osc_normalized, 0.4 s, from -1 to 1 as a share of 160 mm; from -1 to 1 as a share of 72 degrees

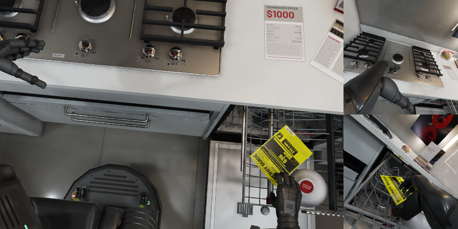R 202 -653 807, 43 -4 -90, 90 -8 43, 56, tips 15 11 124, 21 82 125, 4 80 125, -13 77 122, -28 79 110. L 415 46 1178, 13 -75 -64, -94 -30 16, 96, tips 15 12 123, 21 -106 124, 4 -106 125, -13 -107 122, -28 -104 102. Camera 149 -297 1836, 25 2 -97, 10 -100 1

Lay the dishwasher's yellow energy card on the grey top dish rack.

[-0.016, 0.017, 0.363, -0.007, -0.007, -0.049, -0.19, 0.000, 0.000, 0.000, 0.000, 0.000, 0.000, 0.000, 0.000, 0.000, 0.000, 0.025, -0.002, -0.007, 0.017, -0.005, 0.000, 0.000, 0.000, 0.000, 0.000, 0.000, -1.00, 0.000, 0.000, 0.000, 0.000, 0.000, 0.000, 0.000, 0.000, 0.000, 0.000, 0.000, 0.000, 0.000, 0.000, 0.000]
